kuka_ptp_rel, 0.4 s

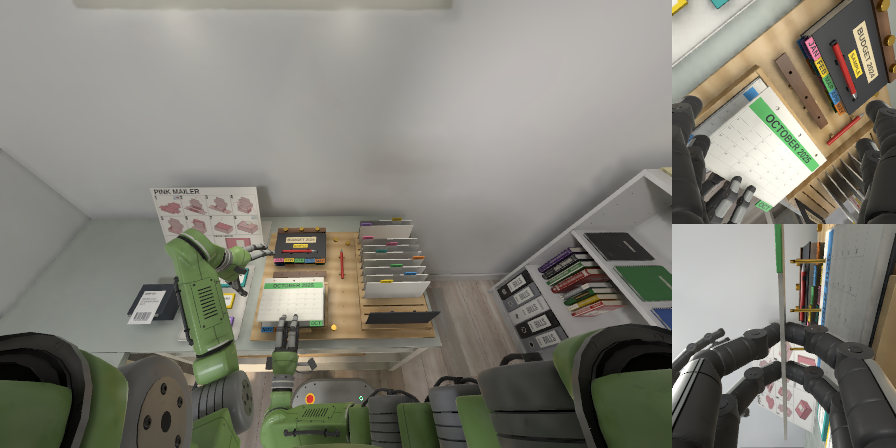R joints -91 1 14 48 54 111 80, 327 143 117, 100 0 1, 1 -1 -100, 0, tips 18 -7 145, 18 6 146, -18 6 145, -18 -7 145. L joints 20 -29 58 91 147 136 -100, 450 254 220, 30 -21 -93, 75 -54 37, 126, tips 18 74 147, 18 -74 147, -18 -74 147, -18 74 147. Torso joints 820. Base. Camera 108 0 862, 63 -1 -77, -1 -100 0

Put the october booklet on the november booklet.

R: PTP_REL {A1 -0.07, A2 2.06, A3 -1.75, A4 -2.56, A5 0.03, A6 0.08, A7 2.23}
